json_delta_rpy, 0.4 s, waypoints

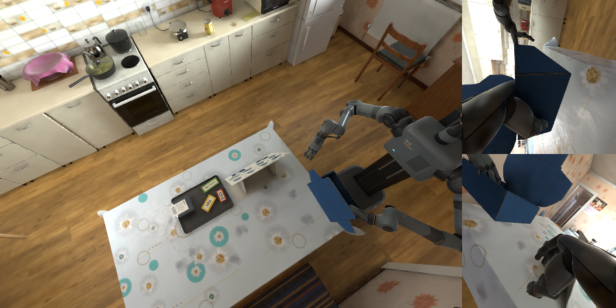R 515 -300 167, 21 10 -97, 88 41 23, 46, tips 16 16 124, 26 78 125, 6 78 124, -15 79 121. L 597 102 164, 72 -10 -69, -1 99 -15, 4, tips 16 -32 123, 24 -52 125, 6 -53 124, -13 -53 121. Base. Camera 1182 35 1403, -13 -43 -89, -90 42 -7

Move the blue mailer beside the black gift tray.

{"right": {"position": {"x": -0.1, "y": 0.1, "z": 0.0}, "thumb": {"thumb_x": 0.1, "thumb_y": -0.1, "thumb_z": -0.1}, "index": {"index_x": 0.2, "index_y": 0.0, "index_z": -0.2}, "ring": {"ring_x": 0.3, "ring_y": 0.2, "ring_z": 0.0}}, "left": {"position": {"x": -2.9, "y": -0.9, "z": 0.9}, "rotation": {"roll": -0.2, "pitch": 0.0, "yaw": 0.0}, "grip": 0.00, "thumb": {"thumb_x": 4.4, "thumb_y": -31.2, "thumb_z": -13.1}, "index": {"index_x": -1.0, "index_y": 17.8, "index_z": -8.4}, "middle": {"middle_x": 0.0, "middle_y": 7.5, "middle_z": -3.6}, "ring": {"ring_x": 0.0, "ring_y": 5.7, "ring_z": -2.7}}}
